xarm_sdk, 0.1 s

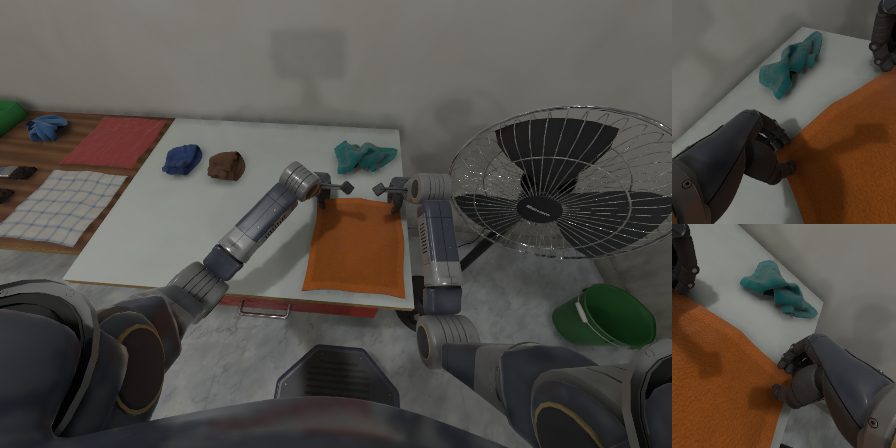R 583 -127 820, 0 5 -100, 99 10 0, 24, tips 15 27 125, 21 67 126, 4 67 125, -13 68 122, -28 70 109. L 581 83 820, 0 -5 -100, -100 8 -1, 25, tips 15 -27 125, 21 -67 126, 4 -67 125, -13 -67 121, -28 -70 109. Base. Head 5 57. Camera 104 6 1431, 54 5 -84, 9 -100 0
right.set_servo_cartesian([582.9, -127.3, 819.5, 179.8, -3.1, 95.8])
right.set_gripper_position(217)
right.move_thumb(14.7, 27.0, 124.6)
right.move_index(20.9, 66.5, 125.6)
right.move_middle(3.9, 66.5, 125.4)
right.move_ring(-12.6, 67.8, 121.5)
right.move_little(-28.1, 69.7, 108.7)
left.set_servo_cartesian([580.8, 83.4, 820.0, -179.6, -2.9, -94.4])
left.set_gripper_position(222)
left.move_thumb(14.6, -27.1, 124.6)
left.move_index(20.7, -67.0, 125.6)
left.move_middle(4.1, -67.3, 125.5)
left.move_ring(-12.9, -67.1, 121.4)
left.move_little(-28.0, -70.0, 109.4)
base.move(0.0, 0.0, 0.0)
head.move(4.9, 56.9)

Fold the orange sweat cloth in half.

right.set_servo_cartesian([582.6, -127.3, 814.0, 179.7, -3.1, 95.8])
right.set_gripper_position(215)
right.move_thumb(14.8, 26.3, 124.9)
right.move_middle(3.9, 66.4, 125.5)
right.move_ring(-12.6, 68.1, 121.6)
right.move_little(-28.0, 69.5, 108.7)
left.set_servo_cartesian([580.5, 83.4, 814.5, -179.5, -2.9, -94.4])
left.set_gripper_position(226)
left.move_thumb(14.5, -27.2, 124.6)
left.move_index(20.7, -67.2, 125.6)
left.move_middle(4.1, -67.2, 125.6)
left.move_little(-27.9, -69.8, 109.4)
base.move(0.1, 0.1, 0.0)
